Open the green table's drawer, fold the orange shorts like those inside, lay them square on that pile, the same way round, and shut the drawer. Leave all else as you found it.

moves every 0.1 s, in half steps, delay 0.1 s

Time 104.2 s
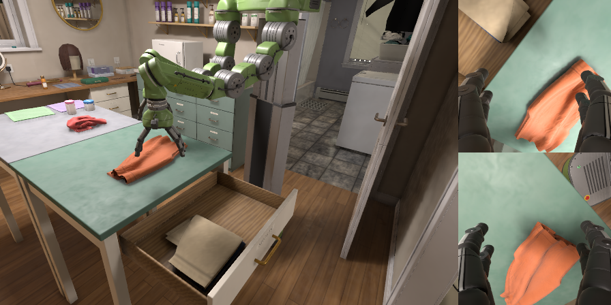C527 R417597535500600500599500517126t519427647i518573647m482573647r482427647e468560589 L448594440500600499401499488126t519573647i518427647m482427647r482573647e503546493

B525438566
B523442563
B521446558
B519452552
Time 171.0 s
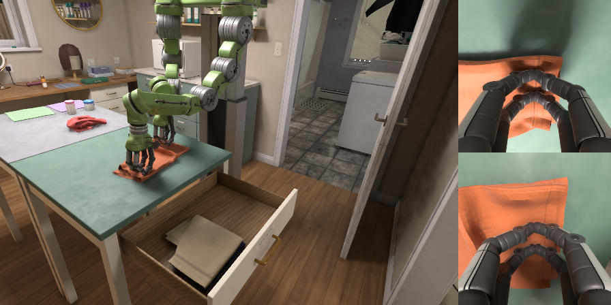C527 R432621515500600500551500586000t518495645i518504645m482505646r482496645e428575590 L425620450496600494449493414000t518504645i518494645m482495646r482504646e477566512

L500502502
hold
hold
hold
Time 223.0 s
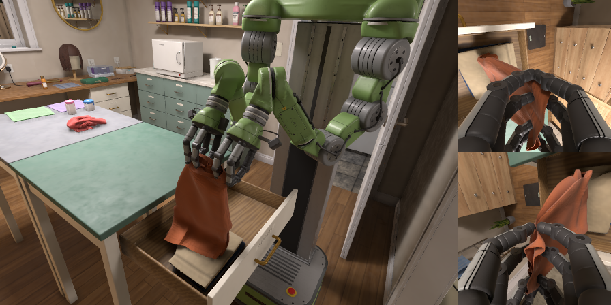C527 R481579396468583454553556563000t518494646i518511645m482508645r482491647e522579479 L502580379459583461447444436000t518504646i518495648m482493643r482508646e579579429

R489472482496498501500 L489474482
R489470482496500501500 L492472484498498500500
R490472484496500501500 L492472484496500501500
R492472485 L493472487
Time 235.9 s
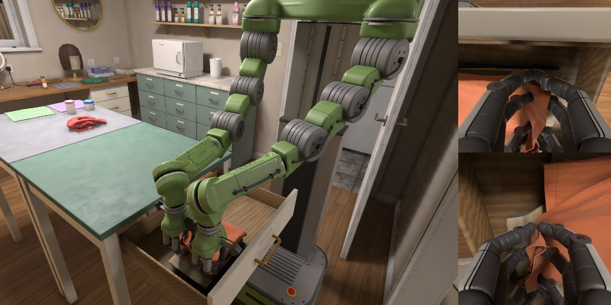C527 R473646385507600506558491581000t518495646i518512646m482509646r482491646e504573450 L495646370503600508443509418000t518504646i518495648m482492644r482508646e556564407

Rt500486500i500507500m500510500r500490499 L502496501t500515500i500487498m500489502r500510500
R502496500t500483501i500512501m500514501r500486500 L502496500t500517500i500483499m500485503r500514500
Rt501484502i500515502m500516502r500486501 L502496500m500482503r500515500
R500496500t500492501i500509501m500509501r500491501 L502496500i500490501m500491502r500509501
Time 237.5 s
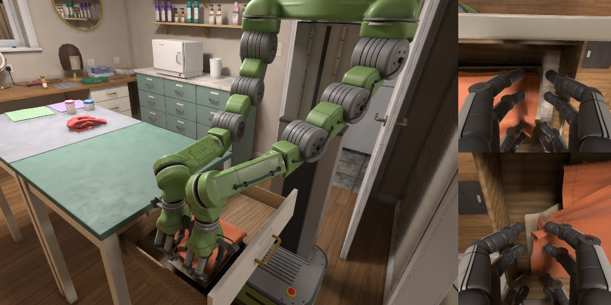C527 R470642380500600497558502582028t518478647i518522647m482522646r482478646e505574451 L491642364498600499443498418028t518522646i518478647m482478647r482523646e556565407

R496474493491500506500 L496474493491500506500
R499472496491500504500 L497472495491500506500
R499470496491500504500 L499470496493500506500
R500470500493500506500 L502470500493500506500
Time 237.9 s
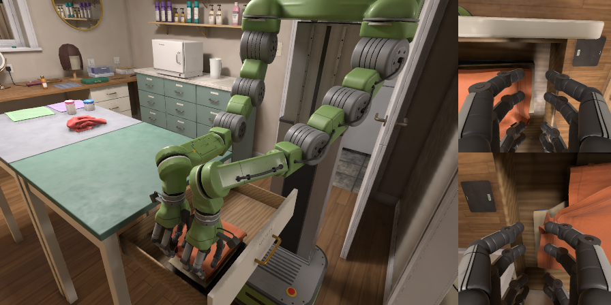C527 R468636378496599491558510581028t518478647i518522647m482522646r482478646e506575453 L490636363493600493443491418028t518522646i518478647m482478647r482523646e559568409

R502468501493500506500 L502470501493500504500
R503468503495500505500 L503470503493500504500
R503468503495500503500 L503466503493500504500
R503466503495500503500 L505464505495502503500
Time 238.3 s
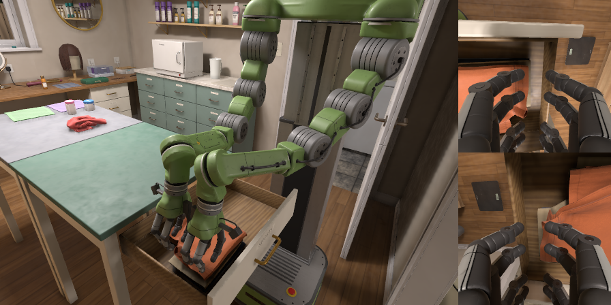C527 R468630378492599486557516581028t518478647i518522647m482522646r482478646e508576455 L490630362490599488444484419028t518522646i518478647m482478647r482523646e561571412

R505464505493500506500 L506464507495502503500
R508462506 L506462507495500505500
R506460509495500503500 L506460509495500505500
R509458510495500503500 L509458510495500503500
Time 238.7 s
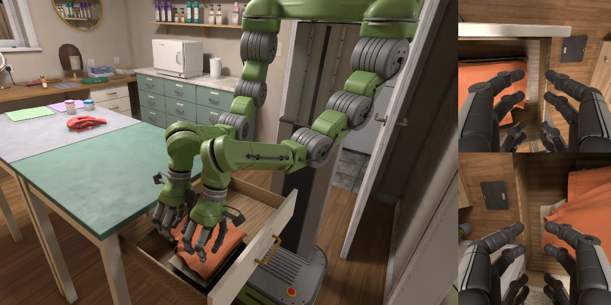C527 R469621379489598481557522579028t518478647i518522647m482522646r482478646e510577459 L491621364486598484444478420028t518522646i518478647m482478647r482522646e564573415

R509462512495500503500 L509462512494500501500
R506476509 L506476509
hold
R500498500
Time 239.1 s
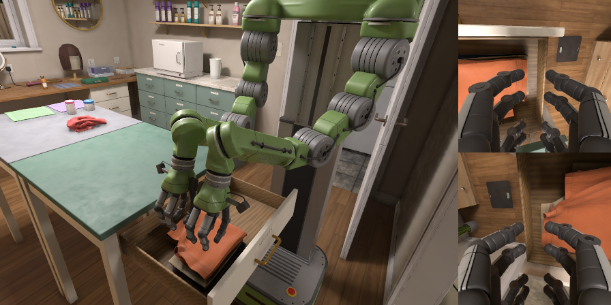C527 R470616381487597478556525579028t518478647i518522647m482522646r482478646e511578460 L492616365485597481444476421028t518522646i518478647m482478647r482522646e566574416

hold
hold
hold
R505500503t500505500i500495500m500495500r500504500 L524494498500498502500t500496500i500505500m500505500r500496500
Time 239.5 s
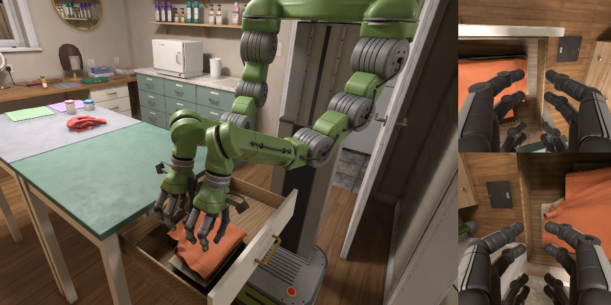C527 R470616380487597479556525579028t518478647i518522647m482522646r482478646e510577460 L492616365485597481444476421028t518522646i518478647m482478647r482522646e565574416

R504502501502498501500 L546492493
R504504501t500505500i500495500m500495500r500504500 L555494490502498501500t500496500i500505500m500505500r500496500
R504504499t500505500i500495500m500495500r500504500 L554496493t500496500i500505500m500505500r500496500
R504506499t500505500i500495500m500495500r500504500 L552498495t500496500i500505500m500505500r500496500
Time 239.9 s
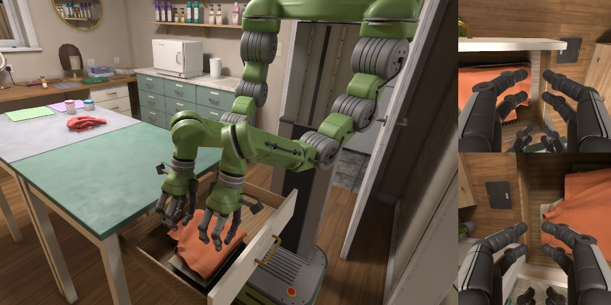C527 R470617380487597480555524580018t518483647i518517647m482517646r482482646e511577460 L501615363484597482445476420019t518518646i518483647m482483647r482519646e571577417

R504506499502498501500t500505500i500495500m500495500r500504500 L551498498502500501500t500496500i500505500m500505500r500496500
R506508500t500505500i500495500m500495500r500504500 L551498498502498501500t500496500i500505500m500505500r500496500
R506508500502500500500t500505500i500495500m500495500r500504500 L549498500t500496500i500505500m500505500r500496500
R506510500t500505500i500495500m500495500r500504500 L550498502502500500500t500496500i500505500m500505500r500496500
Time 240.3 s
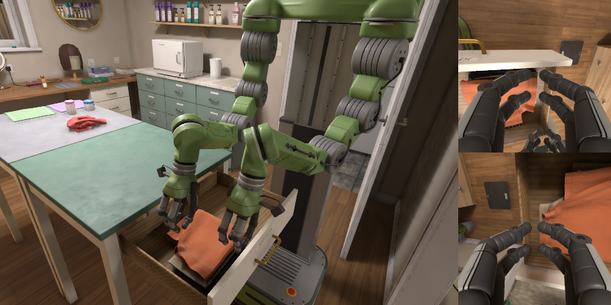C527 R471619380487597481555523581006t518490647i518512647m482512647r482486646e511578460 L511615363483597483446476419008t518513646i518489647m482488647r482514646e578580418

R508510498502500500500t500505500i500495500m500495500r500504500 L550498502502500500500t500496500i500505500m500505500r500496500
R510514498t500504500i500495500m500495500r500504500 L549500504502500501500t500496500i500505500m500505500r500496500
R512514497502500500500m500496500r500504500 L547502507502500501500t500496500i500504500m500504500r500496500
R514516497503500497500i500496499r500504500 L550504510t500496501r500496501
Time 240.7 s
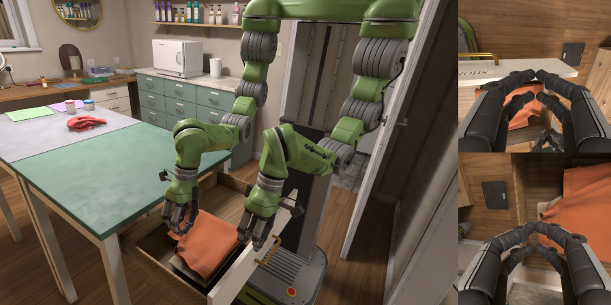C527 R473622379487598482555522581000t518494647i518508648m482506647r482491646e511578459 L522615363482597484446477419000t518508646i518494647m482494647r482510646e585583421

R515516494r500505500 L552508512502500500500t500496500r500495500
R515518494502500500500t500505498i500493497m500494498r500504498 L553514515504500501500t500498499i500504498m500504498r500497499
R515518494502500500500i500492497m500494497r500504498 L554520517504500501500t500496498i500507497m500507497r500494497
R515520494503500497500 L555524521504500501500t500495498
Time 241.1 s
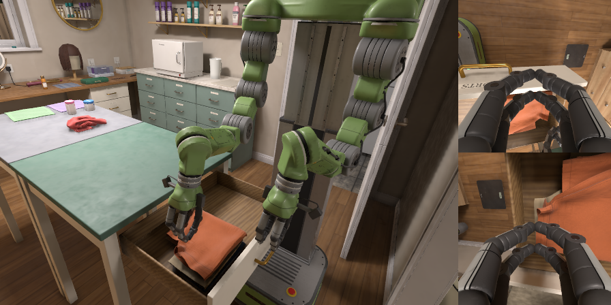C527 R476626378489598485555519581000t518495647i518507647m482505647r482493647e512578458 L533617366481597486446478418000t518507647i518494647m482494647r482508647e593586425

R517520494503500497500r500504498 L551526522t500495498i500507497
R515518494501500498500m500495498 L547528523504500499500r500494498
R514520497501500498500t500505498r500505498 L541528523
R511520495501500498500i500493497 L532528521502500501500
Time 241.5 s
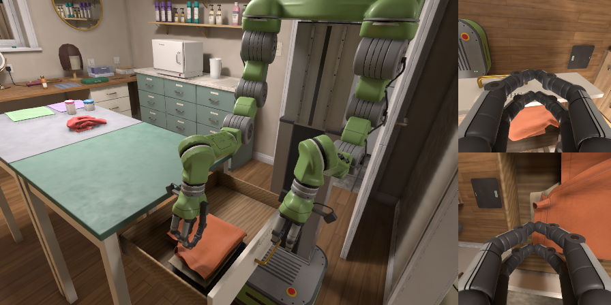C527 R479630376491599487556516582000t518495647i518507648m482505647r482492646e513578456 L543623370481598489447480418000t518506647i518494647m482495647r482507647e601589432

R509518496502500500500t500504498 L523528519502500501500t500496498
R508518498502500500500 L519530518r500495497
R506516500501500498500r500504498 L517532516502500500500
R504516499 L515532517502500501500i500506497
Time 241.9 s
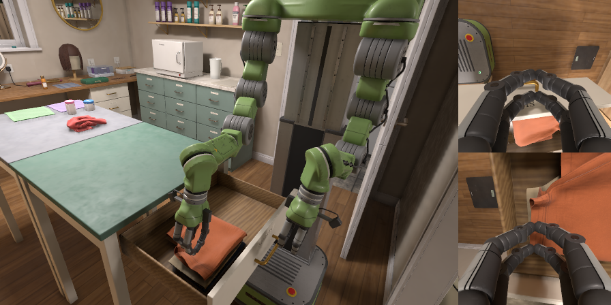C527 R481635375492599489556514582000t518494647i518507647m482505647r482492646e513578455 L548630374480598490447481418000t518506647i518494647m482495647r482507647e606591437

R504516499502500500500i500494497 L514534515t500497498m500505497r500495498
R504516501502500500500t500504498 L512536516502500501500
R502516501 L510538516
R502516501t500503498 L510540514m500505498r500495498
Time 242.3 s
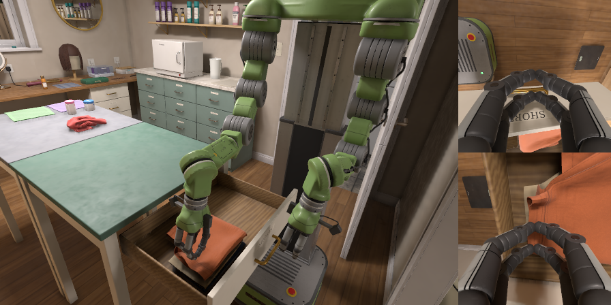C527 R481639375493599490556512582000t518494647i518507647m482505647r482492646e513578454 L551638378479598493447482417000t518507646i518494647m482495646r482508646e610593442

R502514501501500498500 L509542512
R502514501i500495497 L507546511500500502500i500505498
R502514501 L507546511t500497498m500505498
R502516501t500503498 L506546509
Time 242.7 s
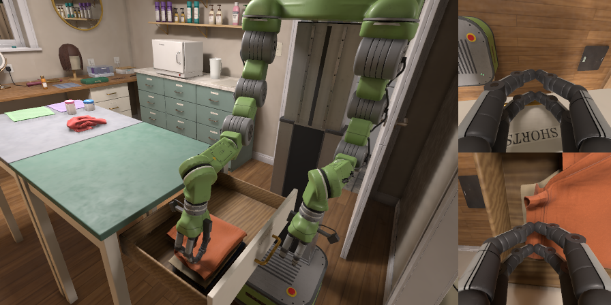C527 R482643375494599491556511582000t518494647i518507647m482505647r482492646e513578453 L553648380479597493447482417000t518507646i518494647m482495646r482508646e613594446

R500514500500500500500i500495498 L504546507r500496498
Rt500508496i500487494m500488494r500511495 L501528504500500500500
R500500502t500520489i500471483m500472483r500527484 L500508502t500497499i500504498
Rt500530480i500459468m500460468r500540470 Lm500504498
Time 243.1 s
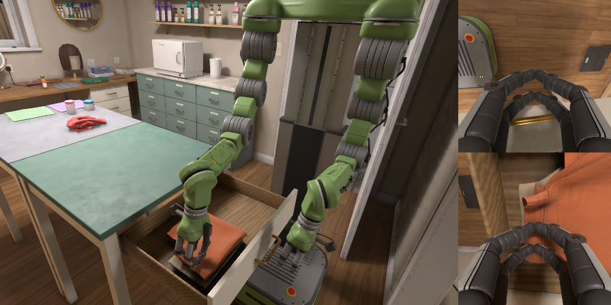C527 R482645375494599491556511582000t518494646i518506646m482504646r482492646e512578453 L553655380479597493447483417000t518507646i518495647m482495646r482508646e613595446

Rt500531479i500459467m500460467r500540469
hold
Rm500461468
hold
R499500502i500458468r500540470
L499498502
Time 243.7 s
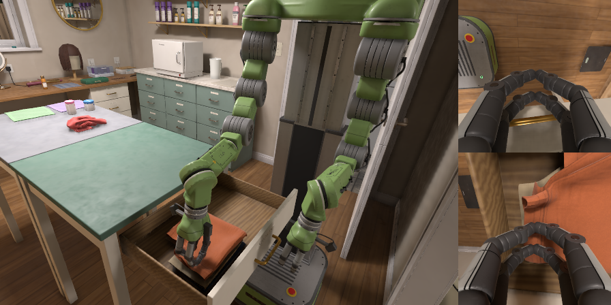C527 R482645375494599491556511582000t518496645i518505646m482503646r482494645e513578453 L553655381479597493447483417000t518507646i518494647m482495646r482508646e613595446

hold
Ri500458467 Lt500498498
hold
Lt500498499
hold
R497498503 Lr500497498
R491498506 Lt500497499
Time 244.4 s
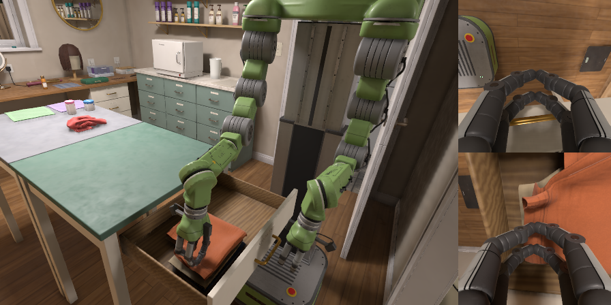C527 R482645375494599491556511582000t518496645i518505646m482503646r482494645e512578453 L553655381479597493447483417000t518508646i518495646m482495646r482508646e613595446

R488500509
R486500512
R486500512502500500500 Lm500503498
R486500512 Li500503498
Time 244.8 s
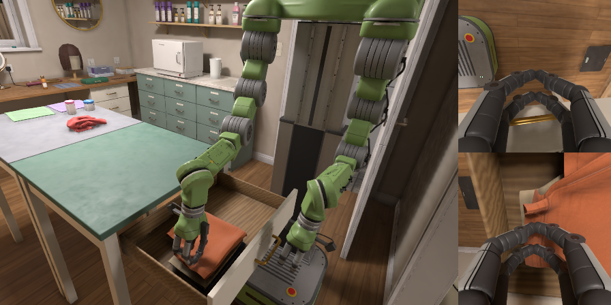C527 R479645376494599491556511582000t518496645i518505646m482503646r482494645e512578454 L553655381479597493447483417000t518508646i518495646m482495646r482508646e613595446

R486500512500500500500
R488500511
R488500511
R486502512 Lt500498499
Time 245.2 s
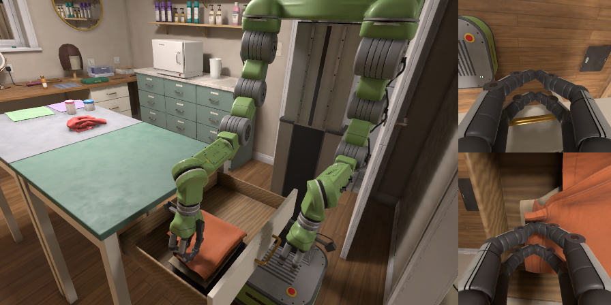C527 R477645378494599492556510582000t518496645i518505646m482503646r482494645e511579455 L553655381479597493447483417000t518507646i518494646m482495646r482508645e613595446

R486502512
R486502512
R486500512
R488500511
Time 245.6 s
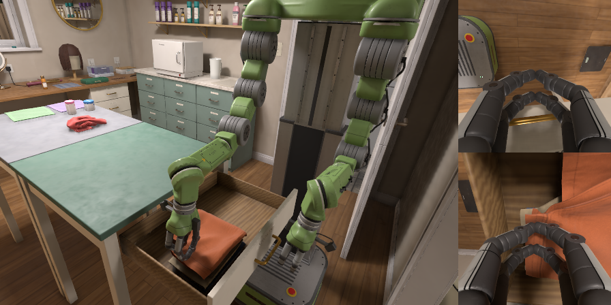C527 R474646380494599492556510582000t518496645i518505646m482503646r482494645e510579456 L553655381479597493447483417000t518507646i518494646m482495646r482508645e613595446

R492500508
hold
hold
R500498502
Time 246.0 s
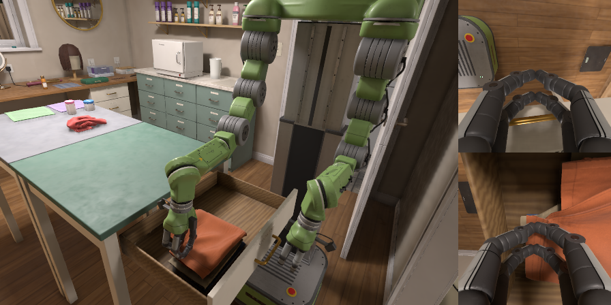C527 R471646382494599492556510582000t518496645i518505646m482503646r482494645e509579457 L553655381479597493447483417000t518507646i518494646m482495646r482508645e613595446

hold
R500500502
R500502502
R500504502
R500506502
R500506502
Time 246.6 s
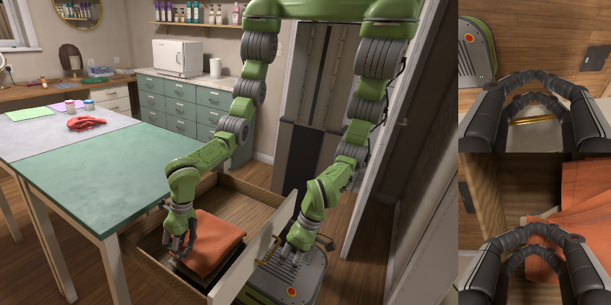C527 R471647382494599492556510582000t518496645i518505646m482503646r482494645e509579457 L553655381479597493447483417000t518507646i518494646m482495646r482508645e613595446

R500506502
R500506502
R501506504
R501508504
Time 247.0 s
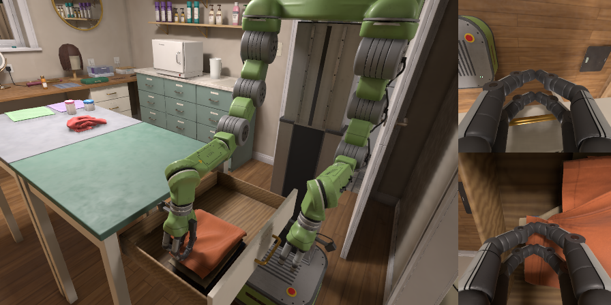C527 R471648382494599492556510582000t518496645i518505646m482503646r482494645e509579456 L553655381479597493447483417000t518507646i518494646m482495646r482508645e613595446

R500510502
R500508502
R500498502
hold
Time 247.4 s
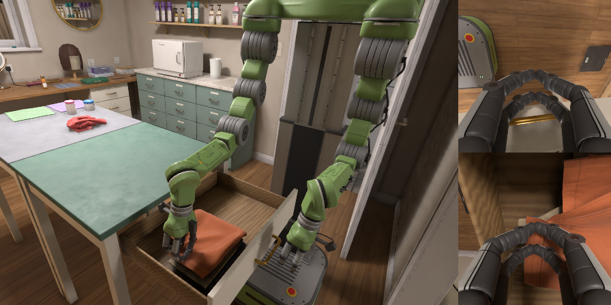C527 R471649382494599492556510582000t518496645i518505646m482503645r482494645e509579456 L553655381479597493447482417000t518507646i518494646m482495646r482508645e613595446

hold
hold
hold
hold
R499492502
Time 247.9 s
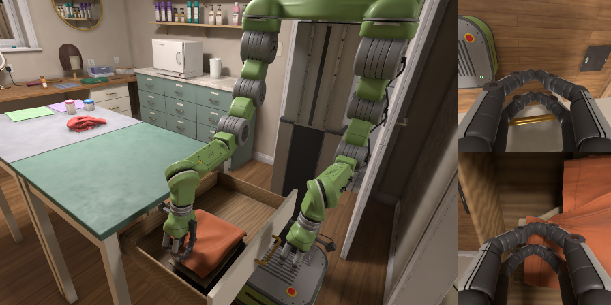C527 R471649382494599492556510582000t518496645i518505646m482503646r482494645e509579456 L553655381479597493447483417000t518507646i518494646m482495646r482508645e613595446

R499484504
R499478504
R499474502
R499472504498500500500
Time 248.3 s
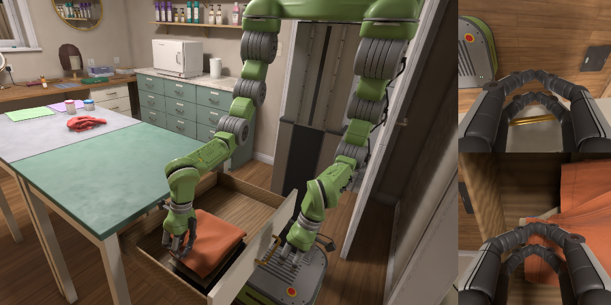C527 R471646382494599492556510582000t518496645i518505646m482503646r482494645e509580457 L553655381479597493447483417000t518507646i518494646m482495646r482508645e613595446

R499472504
R501472506
R501468506
R502468510498500500500
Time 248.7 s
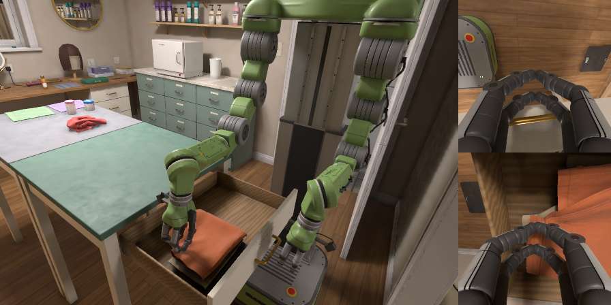C527 R471640383494599491556511582000t518496645i518505646m482503646r482494645e509579458 L553655381479597493447483417000t518507646i518494646m482495646r482508645e613595446

R502464510498502500500t500530480
R503464514498502500500
R504462516497502503500
R505460519497502503500t500527482i500461471m500464472r500536474
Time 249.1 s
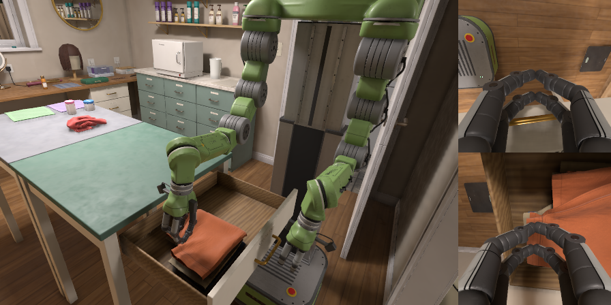C527 R471633385493599489557513581000t518496645i518505646m482503646r482494645e510580460 L553655381479597493447483417000t518507646i518494646m482495646r482508645e613595446

R507458519497502503500t500521487i500468479m500471480r500529481
R505458521495504503500t500514492i500477487m500480488r500520489
R508456523495504503500t500507496i500487494m500490494r500510495
R508452525495504503500t500500499i500497499m500500499r500500499
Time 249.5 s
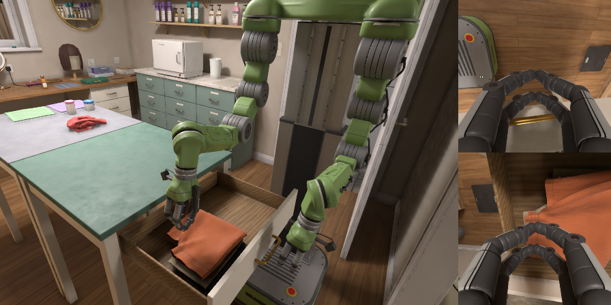C527 R472625389490599486558517580000t518496646i518505646m482503646r482493645e512581465 L553655381479597493447483417000t518507646i518494646m482495646r482508645e613595446

R508454523497504505500
R506472515499502502500i500498499
Rt500502498
Ri500497498
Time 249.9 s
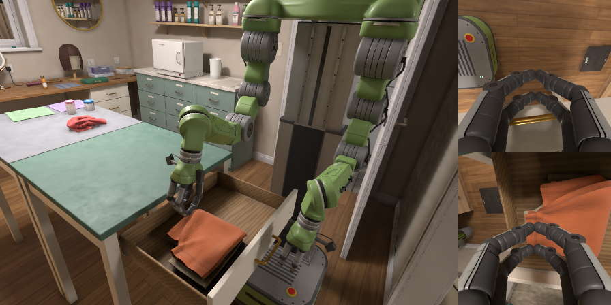C527 R474616393488598483559521578000t518493646i518506647m482505646r482491645e514581469 L553655381479597493447482417000t518507646i518494646m482495646r482508645e613595446

hold
R499496504t500502499i500498499r500501499
R493484520498502500500t500491502i500509502m500510502r500491502
R486472534499504502500t500470503i500530503m500531503r500472503
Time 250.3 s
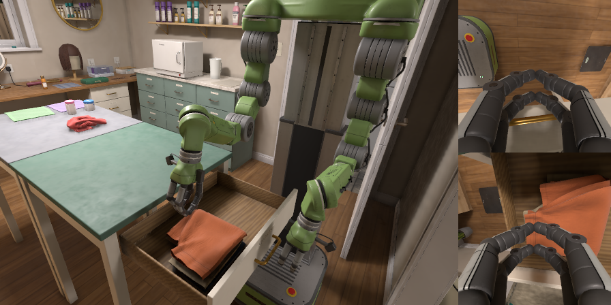C527 R474616393488598483559521578000t518493645i518506646m482505646r482491645e514581469 L553655381479597493447483417000t518507646i518494646m482495646r482508645e613595446

R484466543499506502500t500459501i500543501m500543501r500461501
R485466545499506502500t500466499i500536499m500536499r500467500
R485468545499506502500t500483498
R483468546499506502500i500508498r500493499
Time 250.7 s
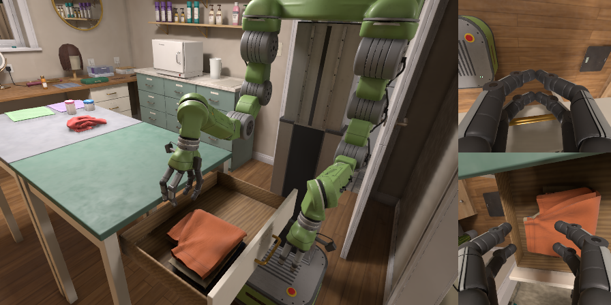C527 R470610401486597482562523575071t518455647i518542648m482541648r482458648e515580473 L553655381479597493447483417000t518507646i518494646m482495646r482508645e613595446

R483470548499506502500i500502499m500502499
R484474549499506502500t500501500
R486476549498506500500
R484478551500506500500i500499500
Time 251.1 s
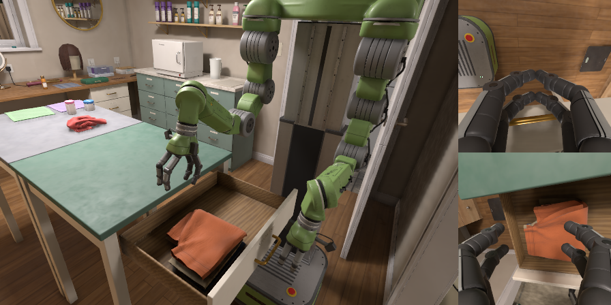C527 R466603413483597481565526572083t518451646i518549647m482549646r482451647e516580480 L553655381479597493447483417000t518507646i518494646m482495646r482508645e613595446

R482480552500506502500
R485482553499506502500t500501500m500499500r500501500
R485482555499508502500i500499500
R485482555500508502500
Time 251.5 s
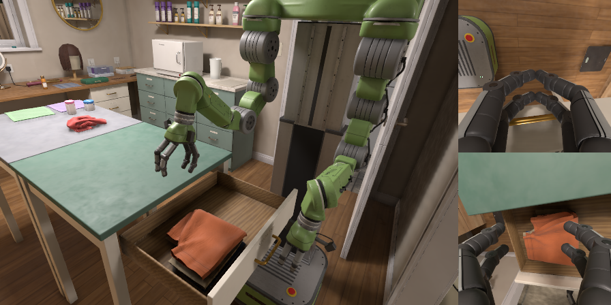C527 R463599422481596480567527569082t518451646i518549647m482549646r482451647e517579485 L553655381479597493447483417000t518507646i518494646m482495646r482508645e613595446

R483482556500506502500
R484482558499508502500
R484484560499508502500e517488527 Le500502500
R486484559499508502500
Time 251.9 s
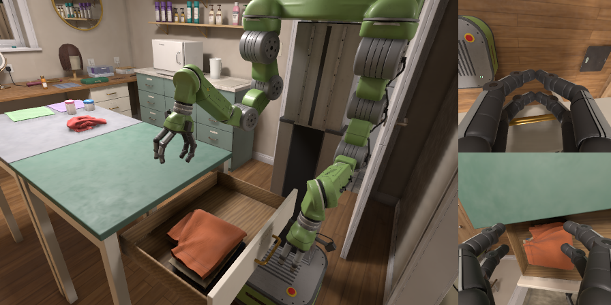C527 R458595436478596480571529564081t518452646i518548647m482548646r482452647e520577492 L553655381479597493447483417000t518507646i518494646m482495646r482508645e613595446

R486484559500508502500
R485486562500508502500
R485486562499508502500
R485486564499510502500
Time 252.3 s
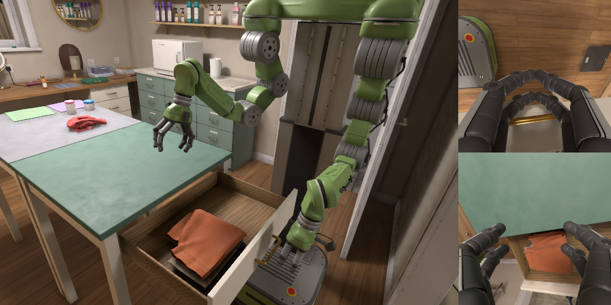C527 R455592447476595481574530560081t518452646i518548647m482548646r482452647e522576495 L553655381479597493447483417000t518507646i518494646m482495646r482508645e613595446

R486488566500510502500e521486517 Le500502500
R486490566500508502500
R486492567499508502500
R484492568499510502500e501512506 Le500498500
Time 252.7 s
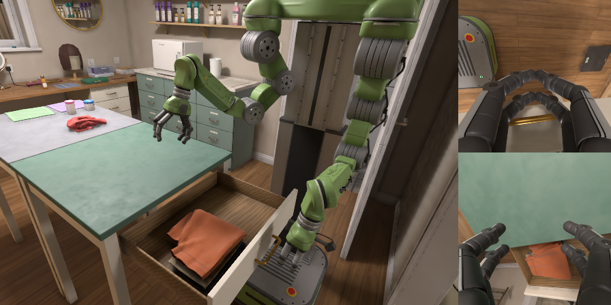C527 R452590461474595481577532555081t518452646i518548647m482548646r482452647e526574498 L553655381479597493447483417000t518507646i518494646m482495646r482508645e613595446

R485494570500510502500e496516501
R486496566500510502500e497512503
R492498541e499506502 Le500496500
R500498515
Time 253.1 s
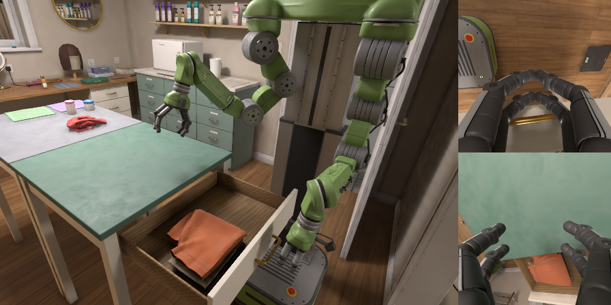C527 R448589476471594482581534548081t518452646i518548647m482548646r482452647e526576499 L553655381479597493447482417000t518507646i518494646m482495646r482508645e613595446

hold
hold
hold
hold
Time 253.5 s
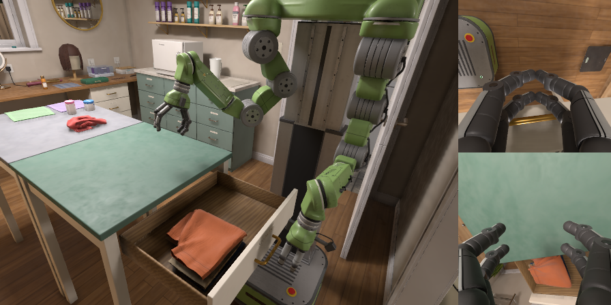C527 R448589477471594483581534548081t518452646i518548647m482548646r482452647e526576499 L553655381479597493447483417000t518507646i518494646m482495646r482508645e613595446

L497498503
L491498506i500504499
L490500509
L490500509
